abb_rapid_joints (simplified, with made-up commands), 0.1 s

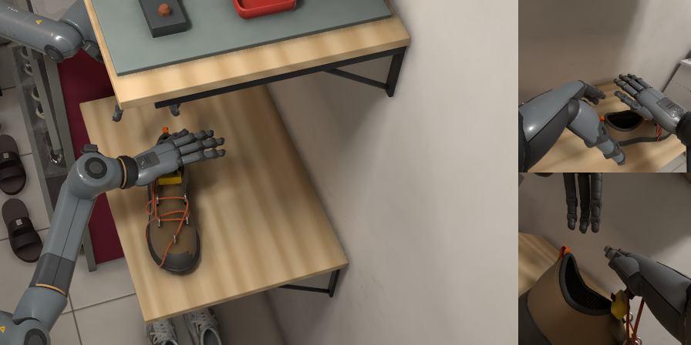R joints 28 21 -54 96 -29 -61 71, 630 7 109, 54 0 -84, 84 8 54, 28, tips 58 103 74, 33 143 96, 6 153 102, -22 144 97. L joints 35 64 -37 117 69 -50 57, 589 120 188, -11 -57 -81, -99 12 5, 96, tips 17 13 122, 29 -106 123, 6 -107 125, -18 -107 121. Torso joints 654. Camera 324 -1005 1558, 25 53 -81, 93 -36 5
T_ROB_R: MoveAbsJ [28.5,21.2,-54.0,95.9,-29.3,-61.0,71.0], v10, fine, tool0;
T_ROB_R: g_MoveTo 28.3;
T_ROB_R: Set_thumb [57.8,103.0,74.0];
T_ROB_R: Set_index [33.3,142.8,96.4];
T_ROB_R: Set_middle [5.6,152.7,101.9];
T_ROB_R: Set_ring [-21.8,144.0,97.2];
T_ROB_L: MoveAbsJ [34.8,64.2,-36.9,116.6,68.7,-49.7,57.5], v10, fine, tool0;
T_ROB_L: g_MoveTo 96.0;
T_ROB_L: Set_thumb [17.1,13.2,121.8];
T_ROB_L: Set_index [29.1,-106.4,123.3];
T_ROB_L: Set_middle [5.6,-107.2,124.7];
T_ROB_L: Set_ring [-18.0,-107.4,121.4];
Set_torso [653.7];

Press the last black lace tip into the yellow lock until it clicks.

T_ROB_R: MoveAbsJ [28.3,21.1,-54.1,95.3,-29.8,-60.5,71.5], v30, fine, tool0;
T_ROB_R: g_MoveTo 28.4;
T_ROB_R: Set_thumb [57.9,103.0,74.0];
T_ROB_R: Set_index [33.5,142.8,96.4];
T_ROB_R: Set_middle [5.6,152.8,101.7];
T_ROB_R: Set_ring [-21.5,144.0,97.2];
T_ROB_L: Set_thumb [16.4,13.3,122.5];
T_ROB_L: Set_index [29.4,-105.7,123.9];
T_ROB_L: Set_middle [5.6,-106.7,124.5];
T_ROB_L: Set_ring [-18.4,-107.3,121.5];
